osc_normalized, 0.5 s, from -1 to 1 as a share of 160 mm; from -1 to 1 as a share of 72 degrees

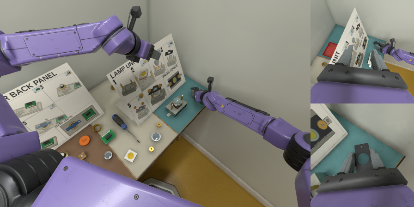R 694 -51 20, 70 31 -64, 40 -91 0, 47. L 550 183 338, 71 -21 -67, -29 -96 0, 56. Base. Head 18 56. Camera 118 22 674, 53 17 -83, 31 -95 0

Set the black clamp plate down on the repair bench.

[0.001, -0.003, -0.004, 0.005, 0.002, 0.001, -0.39, 0.000, 0.000, 0.000, 0.000, 0.000, 0.000, -0.19, 0.000, 0.000, 0.000, 0.000, 0.000]
